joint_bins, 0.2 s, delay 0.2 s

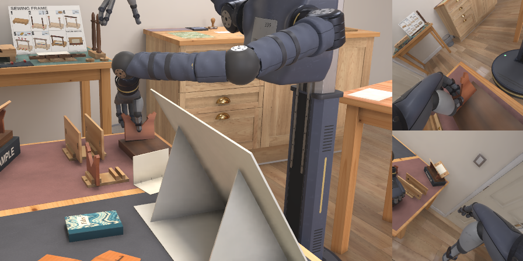R joints -12 124 30 118 100 -59 48, 481 -291 334, 0 0 -100, 100 0 0, 96, tips 15 -12 123, 21 106 124, 4 106 125, -13 107 122, -28 104 102. L joints 78 16 -85 66 109 -75 -61, 540 -1 59, -8 12 -99, 30 95 9, 2, tips 18 -42 122, 21 -61 125, 4 -56 123, -13 -52 119, -26 -54 108. Torso joints 651. Base. Camera 1067 1366 510, -44 -84 -30, -89 46 2

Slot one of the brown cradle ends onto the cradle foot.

128 128 128 128 128 128 128 255 128 128 128 128 128 128 128 128 128 128 128 128 128 128 128 126 126 130 122 132 125 124 0 128 128 128 128 128 128 128 128 128 128 128 128 128 128 128 128 128 128 128
